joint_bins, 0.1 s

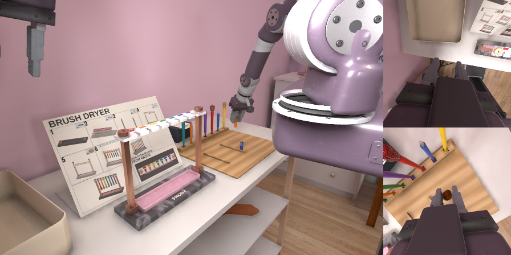R joints 32 39 66 47 -16 4 17, 480 -454 119, 34 -23 -91, -55 -83 1, 26. L joints 29 19 7 95 1 43 -39, 468 410 447, 24 12 -96, -16 -97 -16, 42. Torso joints 874. Base. Camera 18 573 486, 54 -77 -35, -82 -57 -1

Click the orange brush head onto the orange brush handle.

118 127 122 131 132 133 125 2 128 128 128 128 128 128 128 114 128 128 128 128
